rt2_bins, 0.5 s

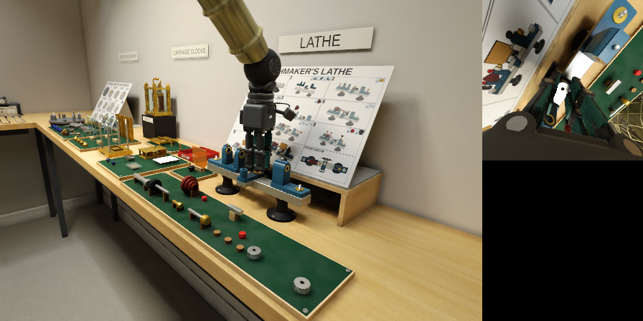R 846 -108 101, 1 0 -100, -98 -22 -1, 20. Base. Camera 312 -523 305, 72 63 -29, 67 -74 3

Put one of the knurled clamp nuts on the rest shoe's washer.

0 128 129 125 128 128 121 255 128 128 128
